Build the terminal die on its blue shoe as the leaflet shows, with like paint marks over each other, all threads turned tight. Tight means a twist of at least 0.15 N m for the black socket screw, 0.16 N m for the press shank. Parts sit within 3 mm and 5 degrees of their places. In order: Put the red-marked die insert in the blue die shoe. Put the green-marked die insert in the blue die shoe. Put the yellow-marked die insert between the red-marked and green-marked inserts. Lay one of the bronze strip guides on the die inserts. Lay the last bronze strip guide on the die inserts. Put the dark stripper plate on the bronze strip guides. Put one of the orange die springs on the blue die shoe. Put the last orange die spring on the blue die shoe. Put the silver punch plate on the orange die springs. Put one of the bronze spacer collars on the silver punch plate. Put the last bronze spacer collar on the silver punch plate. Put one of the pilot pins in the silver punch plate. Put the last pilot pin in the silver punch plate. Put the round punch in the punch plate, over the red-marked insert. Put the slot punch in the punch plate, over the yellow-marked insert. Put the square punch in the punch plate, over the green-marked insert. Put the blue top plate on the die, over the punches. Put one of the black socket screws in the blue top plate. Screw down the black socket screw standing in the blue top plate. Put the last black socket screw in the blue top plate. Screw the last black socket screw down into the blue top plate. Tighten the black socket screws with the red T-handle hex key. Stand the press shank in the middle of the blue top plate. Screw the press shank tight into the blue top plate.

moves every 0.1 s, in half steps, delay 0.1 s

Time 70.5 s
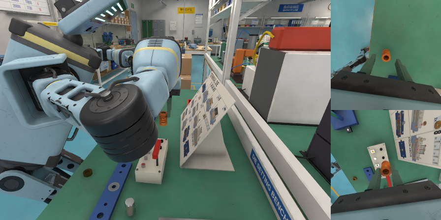C525 R495567384501600499599499488027e482533309 L451597517500600500599500488055e389535562

R448490597
R448492597
R448494599e548476607
R448496599
R448500595
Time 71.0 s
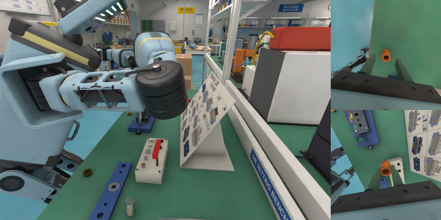C525 R481565410500600500599500488027e497528335 L452597517500600500599500488055e389535562

R449508591
R452512581
R462520563e508498576
R473526544e502504553
R486526524e502510527
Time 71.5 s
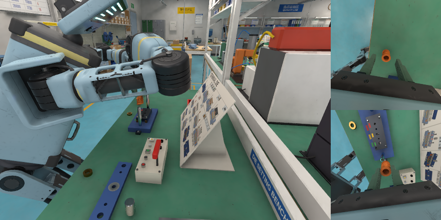C525 R468569433500600500599500488027e502526365 L451597517500600500599500488055e389535562

R494520511e500506514
hold
R500502500
hold
hold
hold
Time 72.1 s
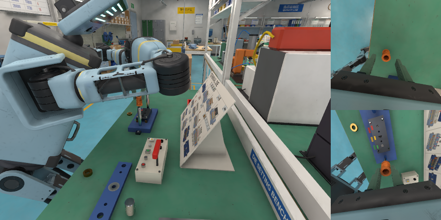C525 R468572434500600500599500488027e503526366 L452597517500600500599500488055e389535562

R498506498
R497510495
R497514495
R498516498
R500520500498500500500
R500524500
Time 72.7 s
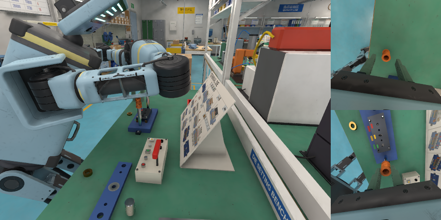C525 R467575433500600500599500488027e503529366 L452597517500600500599500488055e389535562

R500534500
R500544500
R500550500
R500552500
R500550498
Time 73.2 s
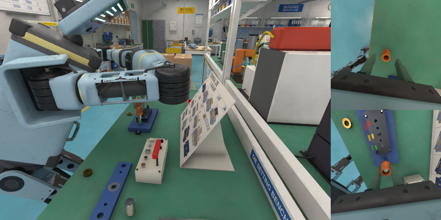C525 R467585434500600499599500488027e503534366 L452597517500600500599500488055e389535562

R500548498
R500542500
R500534500
R500522500
R500514500
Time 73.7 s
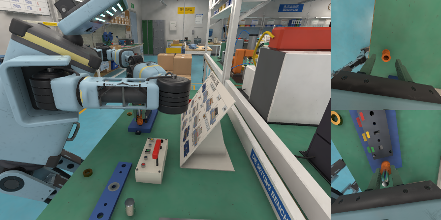C525 R467597433500600499599500488027e503542366 L452597517500600500599500488055e389535562

hold
R500502498
hold
hold
L503510496
